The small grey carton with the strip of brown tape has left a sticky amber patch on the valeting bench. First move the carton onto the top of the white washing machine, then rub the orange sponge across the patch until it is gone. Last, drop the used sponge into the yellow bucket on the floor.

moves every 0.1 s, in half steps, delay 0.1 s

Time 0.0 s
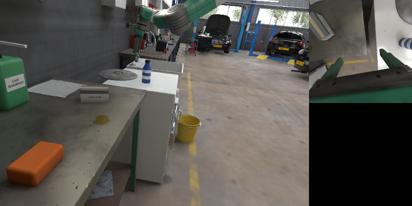C522 R475544556484599495506506600110e525493483

hold
R492500490501498502500
R482500475501496504500
R467498450501494508500
R455498434502492512500
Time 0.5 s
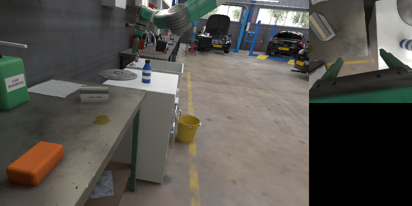C522 R472544553482598495505506600110e526493481

R443498419504488516500
R435498409502486518500
R433498403502486518500
R432498399501486519500
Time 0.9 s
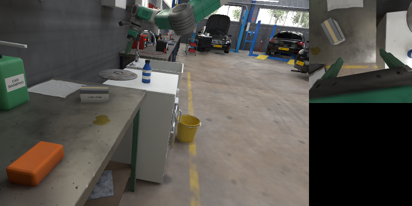C522 R462544537473596495497504600110e529493472

R432498401501486519500
R430496402501486519500
R430496402501486519500
R432496399501486519500
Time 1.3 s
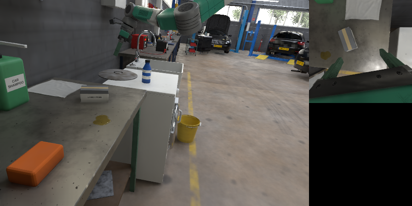C522 R449543518462592493487503599110e533492464

R435496404501486519500
R441496413500488517500
R451498429499490515500
R462498443498492511500
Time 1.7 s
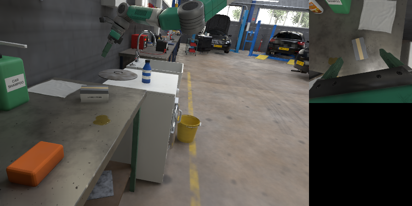C522 R436543499452587489478500597110e537491458

R477498466498494507500
R488498485499498504500
hold
hold
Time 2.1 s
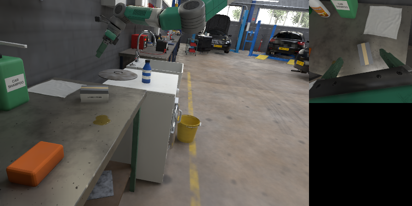C522 R432542494449585487475500597110e537490458

R501500502
hold
hold
R500504500
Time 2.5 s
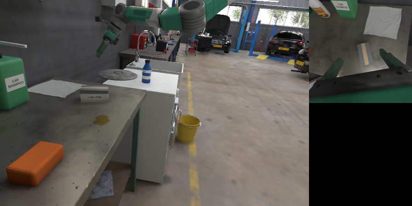C522 R433543494449585487475500597110e537491458

R500514500e499510498
R500528500e497524499
R500542500e499540498
R500552500e500548500
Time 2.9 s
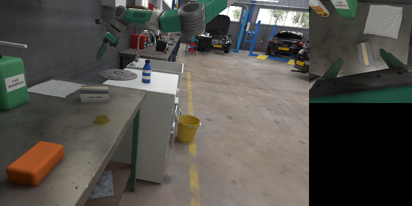C522 R433547494449585487475500597110e537495458

R500558500e501552502
R500554500e501550502
R500548500e501548502
R500546500e500546500
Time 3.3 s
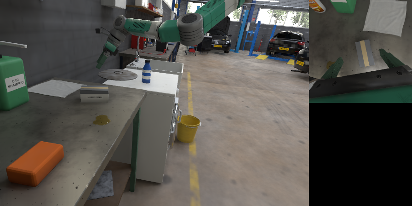C522 R433557494449585487475500597110e537502458

R500548500e500548500
R500548500e500548500
R500546500e500546500
R500544500e500546500
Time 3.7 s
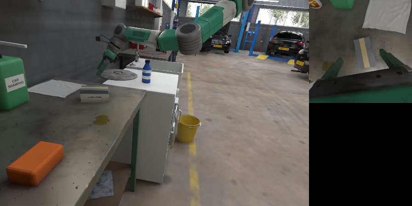C522 R432566494449585487475500597110e537511458

R500544500e500546500
R500546500e500546500
R500544500e500544500
R500544500e500544500
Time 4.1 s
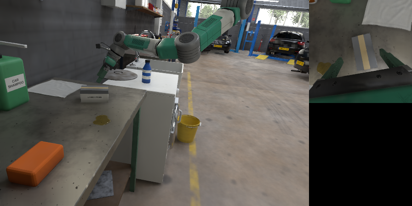C522 R433575494449585487475500597110e537520458

R500538500e499542498
R500528500e499538496
R500514500
hold
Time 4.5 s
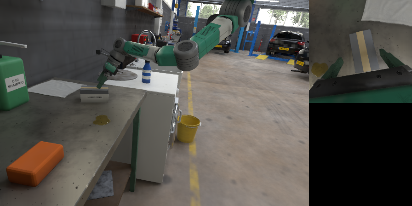C522 R433581494449585487475500597110e537528458

hold
hold
hold
hold
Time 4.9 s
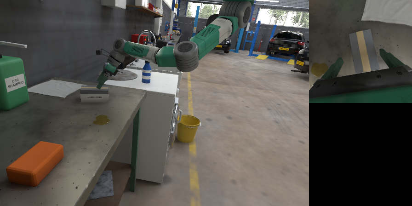C522 R433581494449585487475500597110e537529457

R486514507
R472530512
R464552511
R469566503
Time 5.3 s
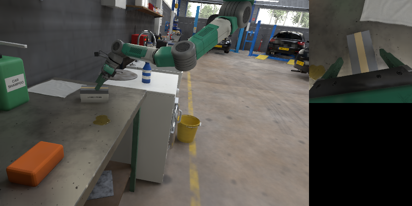C522 R428586496449585487475500597110e534529462

R475566496
R482552496500500500500
R490528497
R497512499
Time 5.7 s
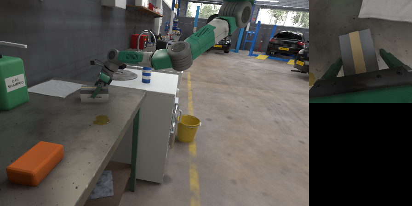C522 R424596495450585487475500597110e532530466

R499502498
R499502498500500500460
R500500500500500500460
R500500500500500500460
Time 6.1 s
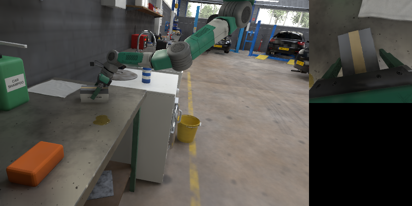C522 R424597495450585487475500597097e531531467

R500500500500500500460
R500500500500500500490
R500500500500500500490
R500500500500500500490
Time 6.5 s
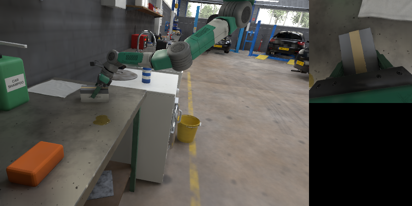C522 R424597495450585487475500597077e531531467

hold
hold
hold
hold
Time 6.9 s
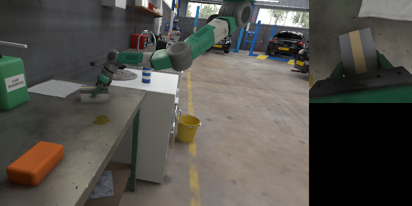C522 R424597495450585487475500597077e531531467

R500480500500504500500
R503458503501508502500
R515434512501518502500
R532426524500528500500
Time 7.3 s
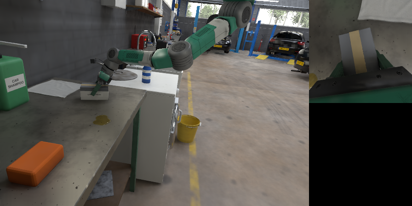C522 R425592495448585489479500598077e532530465

R557438539500536500500
R576458551500540500500
R595482563501542497500
R602496569501542497500
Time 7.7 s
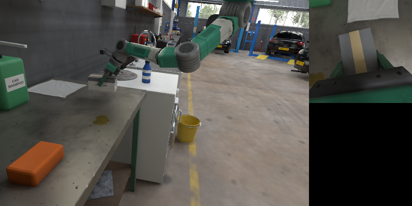C522 R439581505447585503505500600077e541530454

R604502571499542498500
R609506571500542500500
R609504571500542500500
R611504570501542497500
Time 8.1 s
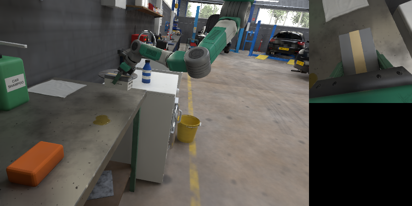C522 R456581517449585515529501596077e548533450

R609504571501542497500
R609504571501542497500
R610504573500542500500
R606502574500540500500e498480484
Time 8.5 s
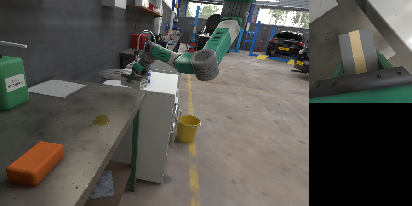C522 R479582532456585529556501583077e556534444

R603502579502540499500e479468489
R600502583501542497500e465468498
R598502588499544498500e446460509
R591502592499544498500e438468523
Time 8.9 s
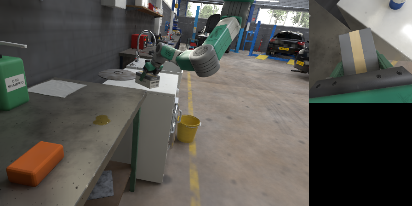C522 R496582545464585539574500567077e553529443

R582502596500544500500e424462536
R576502598502544499500e418464551
R566500599502544499500e416466562
R558500600499542498500e409458578
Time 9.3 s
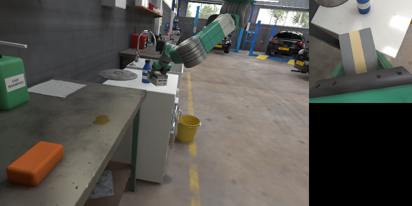C522 R511583563477585547590501544077e540523449

R552498607500542500500e409458595
R545498611500542500500e404442611
R544502614502544499500e410434626
R538510612502542499500e422430637
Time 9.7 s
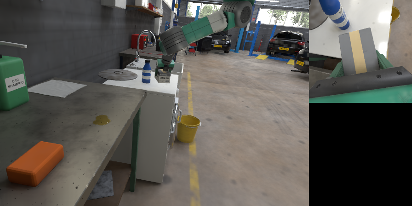C522 R521583583491585551599500517077e522515466

R536532600502538499500e442440638
R531554586500532500500
R521572558500520500500
R512578534500510500500e502530559
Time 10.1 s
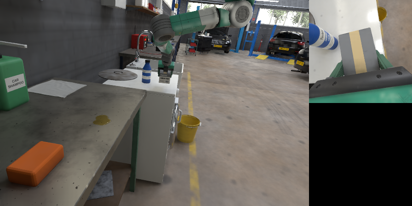C522 R527591602503585552600500493077e510504491

R504566511e502516540
R499546504e501508525
R498524501e502506510
Re503506501
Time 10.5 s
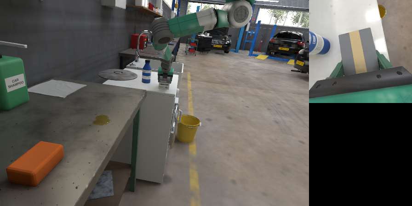C522 R528602605505585552600500491077e510508500

hold
hold
hold
R500502500
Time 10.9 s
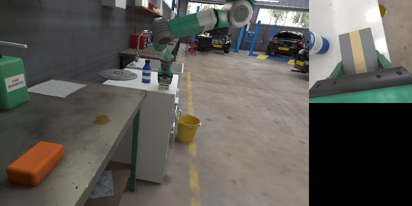C522 R528603605505585552600500491077e511509501

R500506500
R500510500
R500510500
R500512500
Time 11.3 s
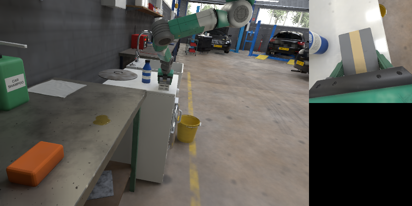C522 R528604605505585552600500491077e511510501

R500498500
hold
hold
hold
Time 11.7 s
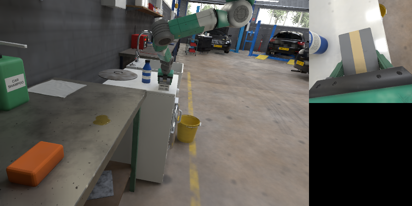C522 R528604605505585552600500491077e511510501

hold
hold
R500500500500500500532
hold
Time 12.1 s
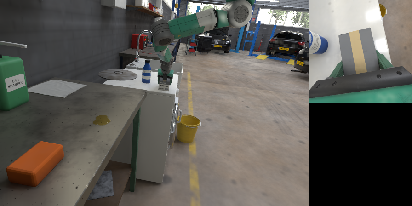C522 R528604605505585552600500491078e511510501

hold
hold
R499496498
R500476494
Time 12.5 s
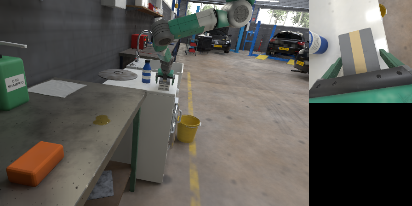C522 R528604605505585552600500491109e511510501

R498452488
R498426482
R498410477
R497402475e488428462
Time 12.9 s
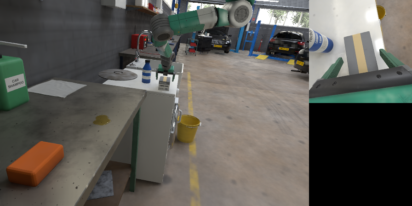C522 R528594602504585552600500491109e509504498

R497404474
R499416475
R498432477
R500458487
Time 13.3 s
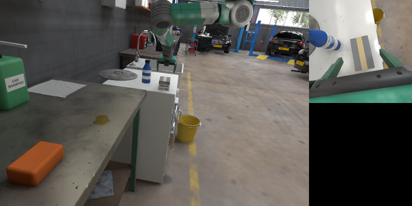C522 R528575597504585552600500491109e507488490

hold
hold
hold
hold
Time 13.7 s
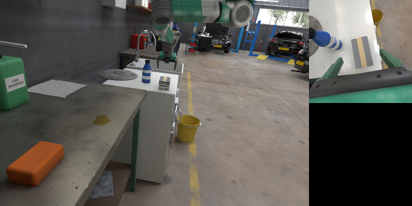C522 R528573596505585552600500491109e507486489

B500503500
B500510500
B500521500
B500533500
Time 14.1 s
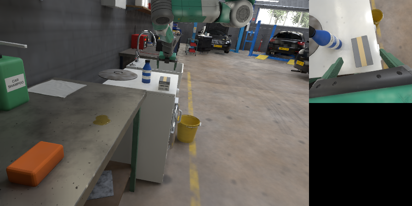C522 R527573594505585552600500491109e507486488

B500544500
B500554500
B500561500
B499566500
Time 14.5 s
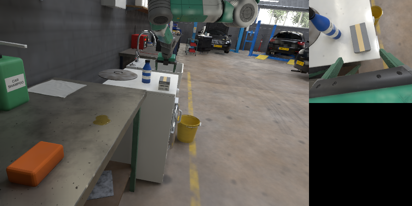C522 R524573575505585552600500491109e505486471

B499569500
B500570500
B500569500
B500567500
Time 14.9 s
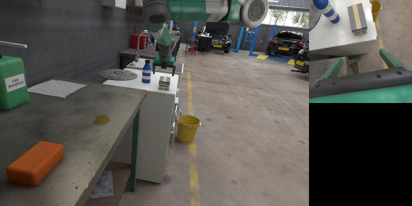C522 R520573547505585552600500491109e501486443

B500562500
B500555500
B500547500
B500536500
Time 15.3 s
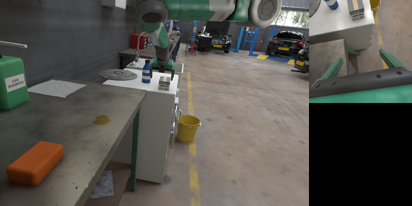C522 R516573520505585552600500491109e496486413

B499525500
B500513500
hold
hold
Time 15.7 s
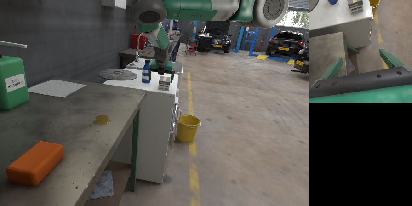C522 R515573513505585552600500491109e495486406

hold
hold
hold
hold
